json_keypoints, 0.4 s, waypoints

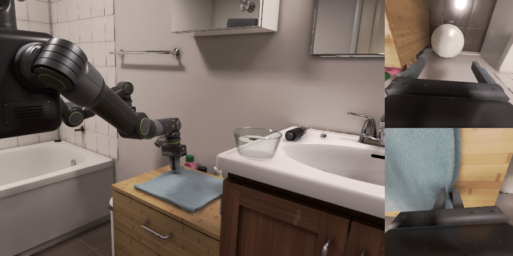R 652 -104 16, 0 -13 -99, -4 99 -13, 15. L 640 236 156, 0 0 -100, 0 100 0, 110. Camera -244 -932 479, 75 62 -21, 64 -77 3
{"right": {"points": [651.7, -88.4, 135.4, 652.9, -121.1, 18.6, 651.5, -86.3, 14.1]}, "left": {"points": [640.7, 235.9, 275.9, 640.5, 300.8, 155.9, 640.5, 170.8, 155.9]}}

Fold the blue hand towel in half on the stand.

{"right": {"points": [650.3, -94.0, 135.2, 651.0, -122.4, 17.8, 650.1, -95.4, 14.5]}, "left": {"points": [640.8, 235.3, 275.7, 640.7, 300.4, 155.8, 640.7, 170.4, 155.7]}}
